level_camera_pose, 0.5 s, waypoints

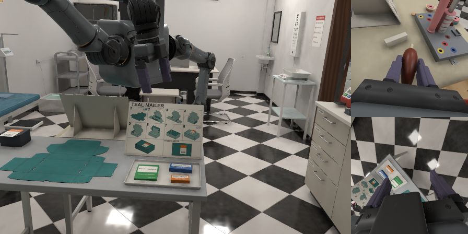R -48 164 902, 21 97 9, -52 19 -84, 94. L -54 627 1903, -76 56 32, 42 5 91, 36. Base. Camera 681, 1 28 96, 100 -4 0
R488541476521597509448519416094 L487657726424556532542505591036 B500500500

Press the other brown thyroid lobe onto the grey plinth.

L487627726426564520559549564026
